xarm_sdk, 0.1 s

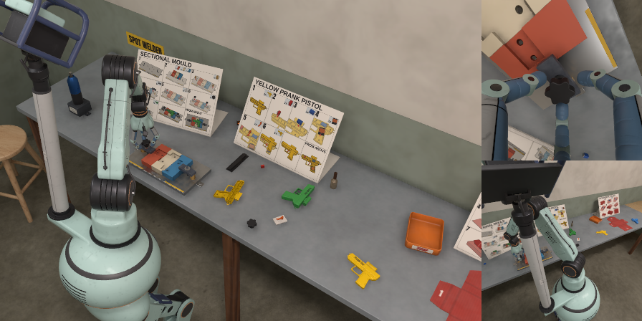R 370 276 78, -1 -1 -100, -39 92 0, 44, tips 0 -30 146, 26 15 147, -26 15 146. Base. Camera -675 -955 1444, 59 42 -68, 58 -82 0
arm.set_servo_cartesian([369.5, 275.9, 77.6, -179.8, -0.9, -156.8])
arm.set_gripper_position(263)
arm.move_thumb(0.0, -29.8, 146.5)
arm.move_index(26.2, 15.0, 146.7)
arm.move_middle(-25.6, 15.5, 146.2)
base.move(0.0, 0.0, 0.0)

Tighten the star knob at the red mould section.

arm.set_servo_cartesian([369.5, 275.8, 77.5, -180.1, -1.2, -127.7])
arm.set_gripper_position(261)
arm.move_thumb(0.0, -29.6, 146.4)
arm.move_index(26.3, 15.6, 146.0)
arm.move_middle(-26.0, 15.8, 146.2)
